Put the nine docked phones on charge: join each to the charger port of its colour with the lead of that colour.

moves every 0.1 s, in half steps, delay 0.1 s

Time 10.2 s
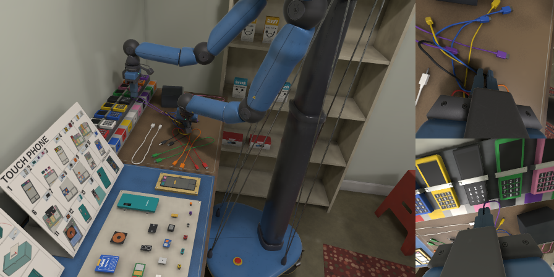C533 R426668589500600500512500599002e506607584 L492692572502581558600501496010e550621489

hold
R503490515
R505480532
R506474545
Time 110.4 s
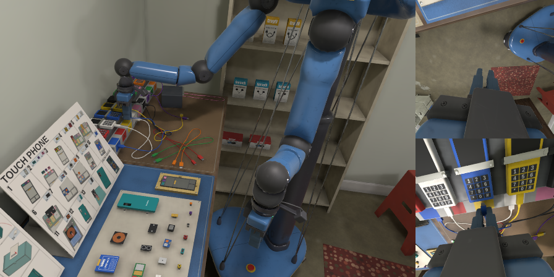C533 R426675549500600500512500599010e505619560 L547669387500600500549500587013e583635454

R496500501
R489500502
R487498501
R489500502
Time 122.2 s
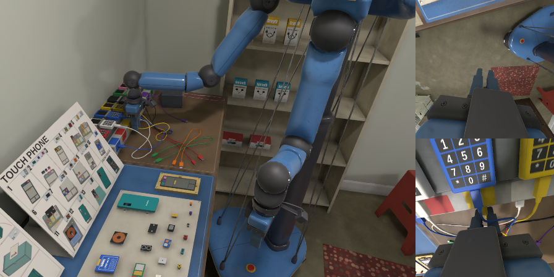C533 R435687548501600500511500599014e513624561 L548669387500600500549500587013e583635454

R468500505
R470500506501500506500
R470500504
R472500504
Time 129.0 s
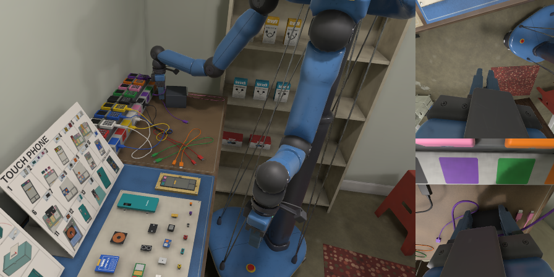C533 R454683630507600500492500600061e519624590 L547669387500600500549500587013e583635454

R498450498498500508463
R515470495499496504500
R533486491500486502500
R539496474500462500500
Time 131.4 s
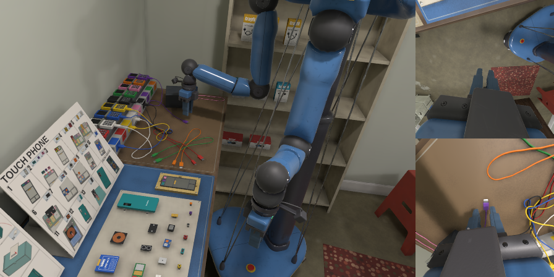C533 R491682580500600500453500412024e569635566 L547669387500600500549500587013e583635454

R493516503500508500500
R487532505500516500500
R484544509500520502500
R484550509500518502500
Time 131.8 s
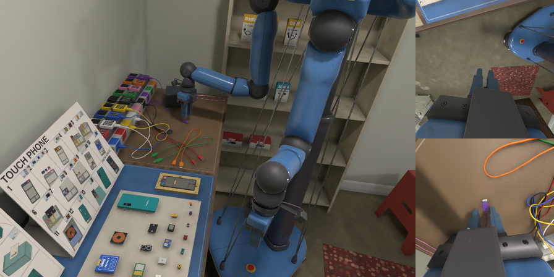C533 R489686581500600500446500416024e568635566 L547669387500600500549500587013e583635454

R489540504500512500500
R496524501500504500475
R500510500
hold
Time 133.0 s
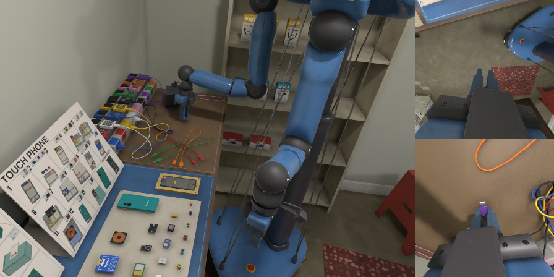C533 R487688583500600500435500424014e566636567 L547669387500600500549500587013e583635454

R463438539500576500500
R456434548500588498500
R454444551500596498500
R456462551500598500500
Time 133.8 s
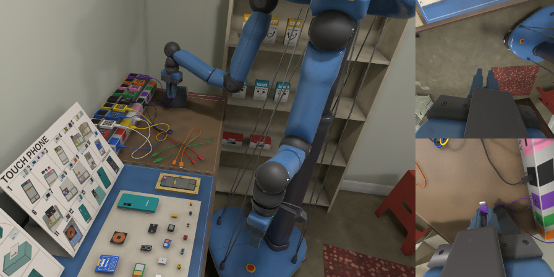C533 R468671604500600500412500548014e541634575 L547669387500600500549500587013e583635454

R454500551500596500500
R456500549500596500500
R459500546500592500500
R462504543502584500500
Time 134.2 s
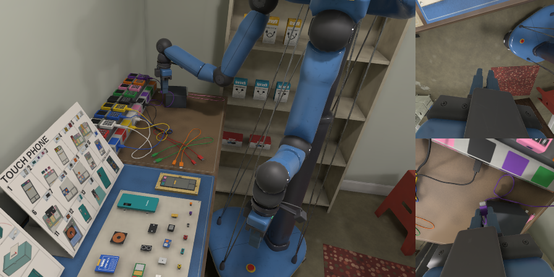C533 R458671615501600500468501595014e530630581 L547669387500600500549500587013e583635454

R470516532502564500500
R481528522500542502500
R491526510500520502500
R495522503
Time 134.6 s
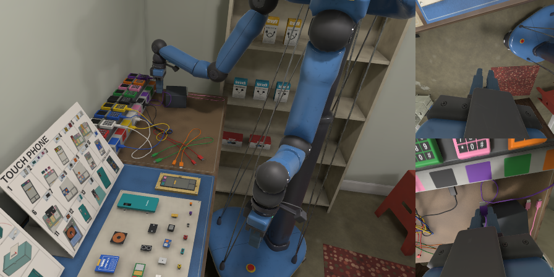C533 R452676621500600499510501599015e523627586 L547669387500600500549500587013e583635454

R490536500
R479548501
R473542502
R472528504
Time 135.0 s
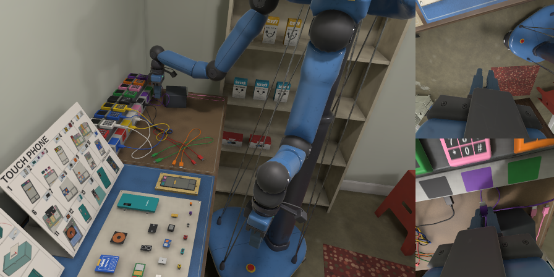C533 R449684621501600499511500599015e521626586 L547669387500600500549500587013e583635454

R481516504
hold
R498504502
hold
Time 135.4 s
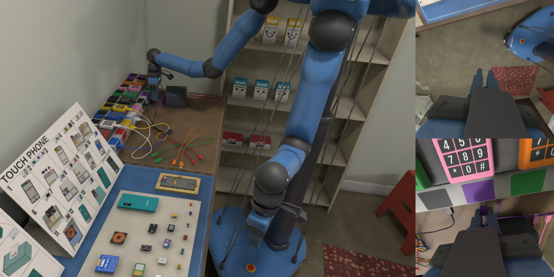C533 R446687622500600500511500599014e518624588 L547669387500600500549500587013e583635454

hold
hold
R492500500
R487500501500502500500
R485502503
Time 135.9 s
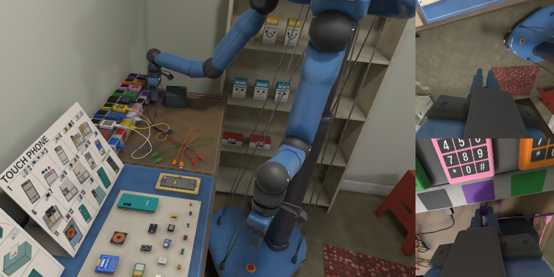C533 R446687622500600500511500599014e517624588 L547669387500600500549500587013e583635454

R485502503
R485500503
R483500502502500502500
R477500503
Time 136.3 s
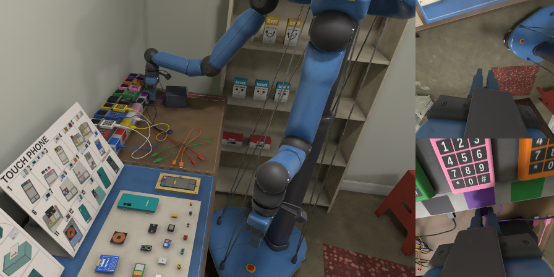C533 R443687622501600499512501599014e515622589 L547669387500600500549500587013e583635454

R472500504501500506500
R472500504
R472500506
R470500506
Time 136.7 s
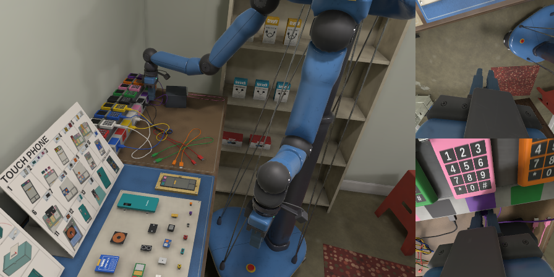C533 R442687622501600499512501599014e513621589 L548669387500600500549500587013e583635454

R472500506
R483500504
R491500502501500504500
R498500502
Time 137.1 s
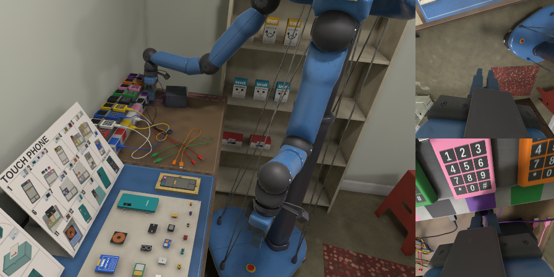C533 R442687622501600499512500599014e513621589 L548669387500600500549500587013e583635454

R500500502
hold
R498500500
hold
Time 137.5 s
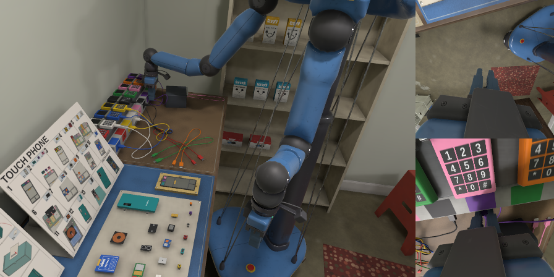C533 R442687622500600500512500599014e514622589 L547669387500600500549500587013e583635454

hold
R500500500
R502500500
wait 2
R504500501500500500510
hold
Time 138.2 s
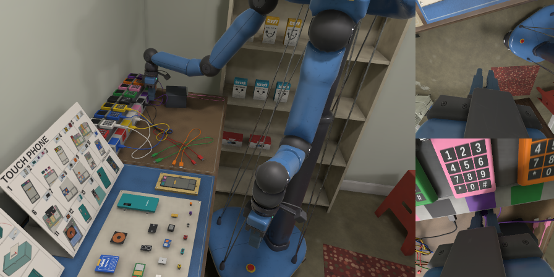C533 R442687622500600500512500599014e514622589 L547669387500600500549500587013e583635454

hold
hold
R509494498
R523486497
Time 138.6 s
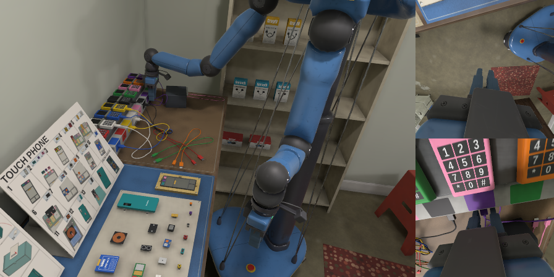C533 R443687622500600500512500599024e515622589 L547669387500600500549500587013e583635454

R538470496
R544448496
R544438514
R538442552
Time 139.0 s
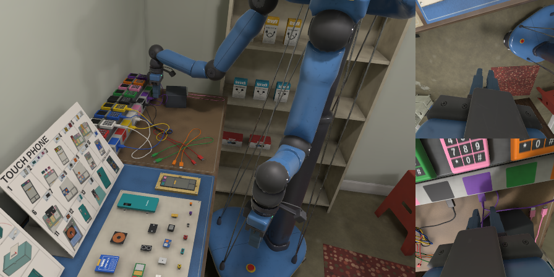C533 R450680622499600500512500599024e522626586 L547669387500600500549500587013e583635454

R532460583500500498500
R534484602
R536504605
R535520598
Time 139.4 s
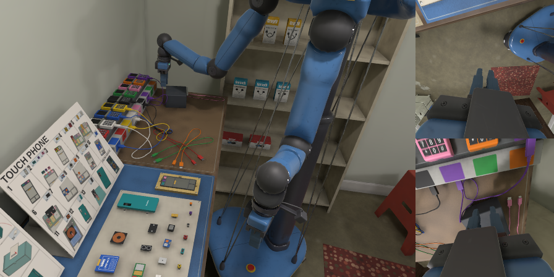C533 R458671638500600500512500599024e523625593 L547669387500600500549500587013e583635454

R526534574
R515544540
R505538513
R501520504
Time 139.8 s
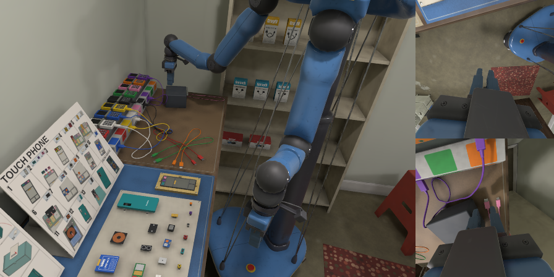C533 R464678654500600499512501599024e523622600 L547669387500600500549500587013e583635454

R500508502
R500506500
hold
hold
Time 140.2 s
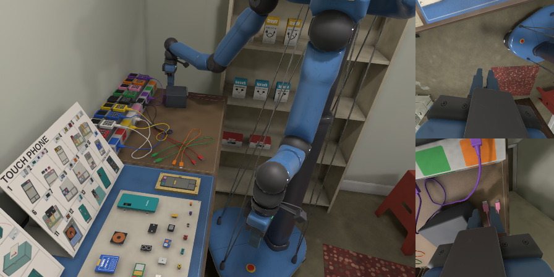C533 R464682655500600500512500599024e523622601 L547669387500600500549500587013e583635454

hold
R511514498500490500500
R523532497500482500500
R531546499500480500500
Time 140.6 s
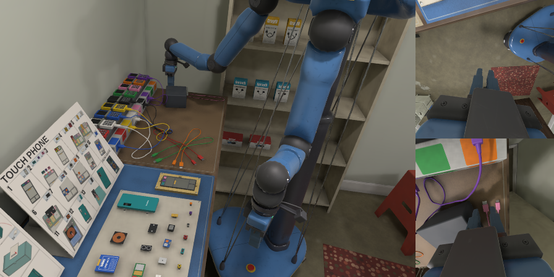C533 R465683654500600500509500600024e523623600 L547669387500600500549500587013e583635454

R529550498500480500500
R518540500500486500500
R506526499
R500512500
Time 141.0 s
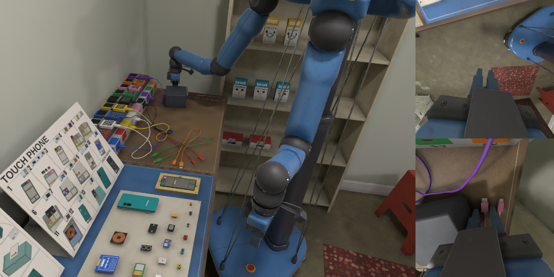C533 R470693654500600500495500600024e527625599 L547669387500600500549500587013e583635454

hold
hold
R500498500500500500475
hold
hold
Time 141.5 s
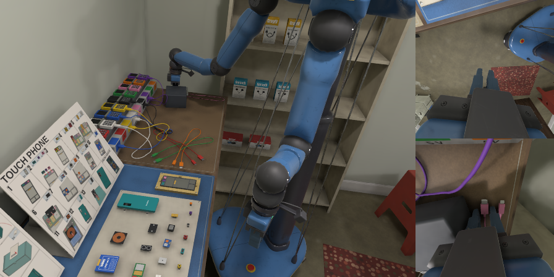C533 R470694654500600500495500600024e527625599 L547669387500600500549500587013e583635454

hold
hold
hold
hold
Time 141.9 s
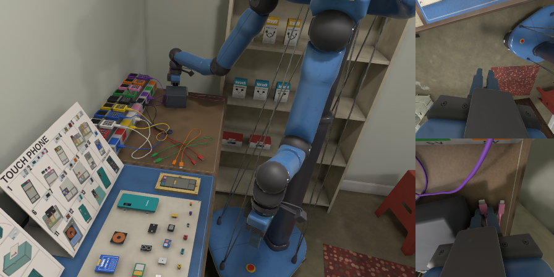C533 R470694654500600500495500600015e527625599 L547669387500600500549500587013e583635454

hold
R500480500
R500456500
R500426498
R497406493
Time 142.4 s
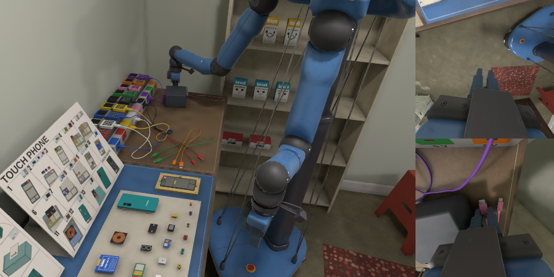C533 R470690654500600500495500600015e527625598 L547669387500600500549500587013e583635454

R493410476500502500500
R488424462500506500500
R488452464
R490478471498502500500
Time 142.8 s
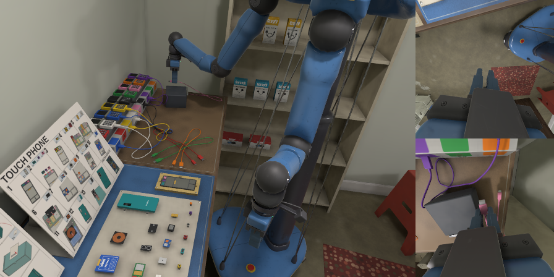C533 R469671650499600501497499600015e527626596 L547669387500600500549500587013e583635454

R491488469498504500500
R486488462
R477490439500506500500
R468494417500508500500
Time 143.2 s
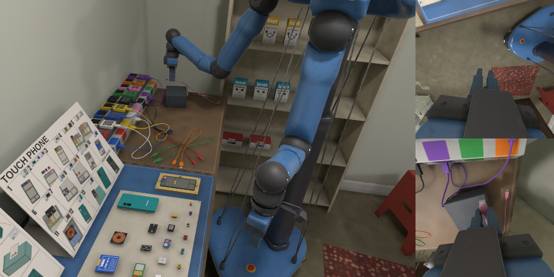C533 R466667642500600500499500600015e527627593 L547669387500600500549500587013e583635454

R461502399500508500500
R455510391498506500500
R455516391498506500500
R454516393500508502500
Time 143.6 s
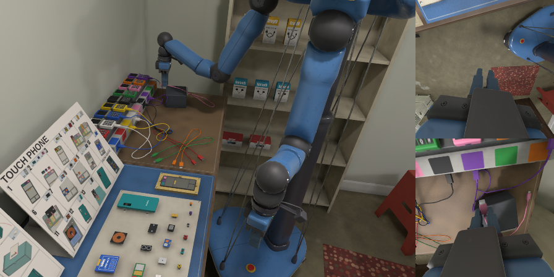C533 R458667621500600500505500600015e526628585 L547669387500600500549500587013e583635454

R458516398500506502500
R462518407498506500500
R474522435
R484526463
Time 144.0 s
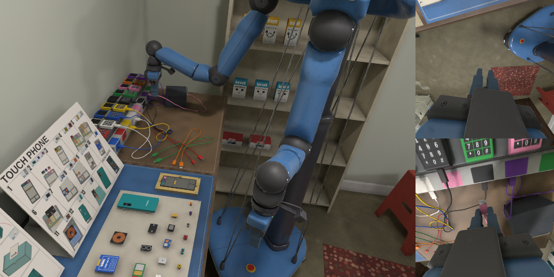C533 R448671598500600501510499599015e523629578 L547669387500600500549500587013e583635454

R493526486
R497528497
R491542502
R484554498
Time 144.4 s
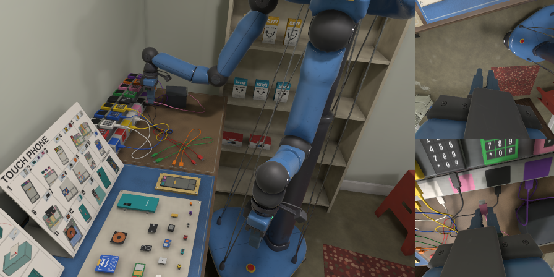C533 R446677593500600500511500599015e523629576 L547669387500600500549500587013e583635454

R484544482
R487526466
R490510465
R494502470
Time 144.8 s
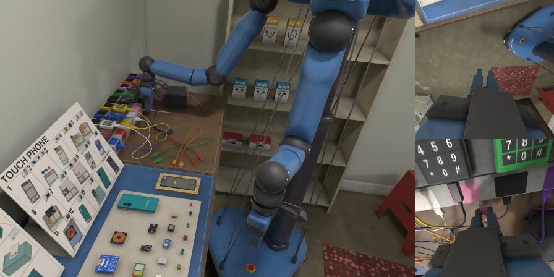C533 R442686589500600500511500599015e521628575 L547669387500600500549500587013e583635454

R498500481
R500500490500502500500
hold
hold
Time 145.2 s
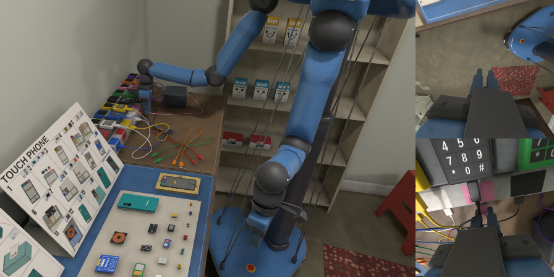C533 R442687585500600500511500599015e521628573 L547669387500600500549500587013e583635454

hold
R500498500
R498498500
R494498501
R489500502
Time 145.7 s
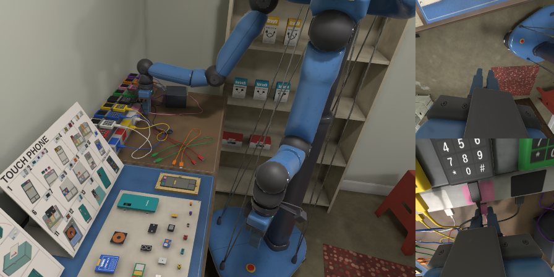C533 R441687585500600500511500599015e520628573 L547669387500600500549500587013e583635454

R487500501
R483500502
R477500503499500504500
R472500504
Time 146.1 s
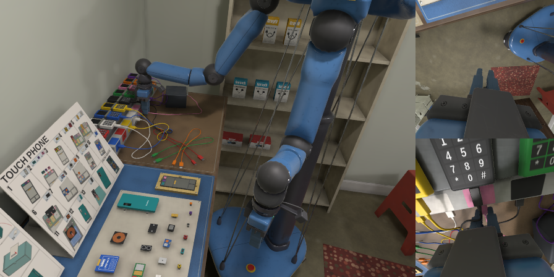C533 R440687585501600500511500599015e518626574 L548669387500600500549500587013e583635454

R468500505501500506500
R466500505
hold
hold
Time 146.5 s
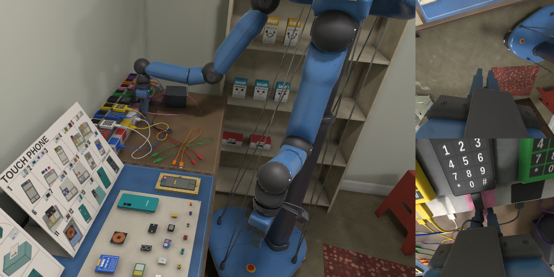C533 R439687585502600500512500599014e516625574 L548669387500600500549500587013e583635454

R483500502
R493500503501500504500
R498500502
R502500500
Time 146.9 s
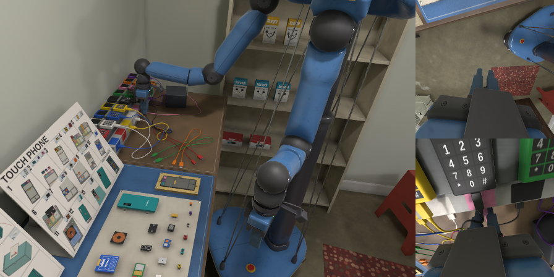C533 R439687585501600500511500599014e517626574 L547669387500600500549500587013e583635454

hold
hold
hold
hold
